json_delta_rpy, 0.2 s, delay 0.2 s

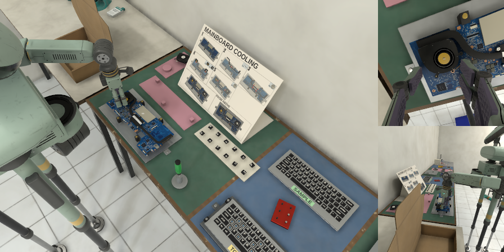R 492 174 62, 4 1 -100, -32 -95 -2, 62. Base. Camera 193 -644 974, 38 45 -81, 77 -64 0

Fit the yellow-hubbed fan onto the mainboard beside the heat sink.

{"arm": {"position": {"x": 0.0, "y": 0.2, "z": -0.9}}}
